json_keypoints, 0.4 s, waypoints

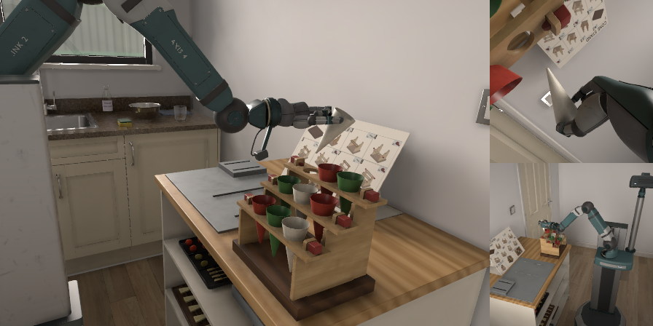R -137 -679 341, -77 -64 7, 64 -77 0, 28, tips 15 17 125, 15 77 126, 7 43 72. Base. Camera -702 -129 473, 83 -47 -31, -48 -88 4
{"arm": {"points": [-44.3, -603.0, 332.6, -151.9, -660.8, 340.8, -121.2, -697.9, 340.6], "thumb": [15.2, 17.0, 124.8], "index": [14.8, 76.9, 125.7], "middle": [6.7, 43.3, 71.8]}, "base": [0.0, 0.0, 0.000]}

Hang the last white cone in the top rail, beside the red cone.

{"arm": {"points": [-41.8, -594.4, 277.3, -148.3, -652.9, 289.6, -119.9, -687.5, 289.6], "thumb": [15.2, 19.6, 124.7], "index": [15.0, 74.3, 125.6], "middle": [6.7, 43.3, 71.7]}, "base": [-0.2, 0.0, 0.001]}
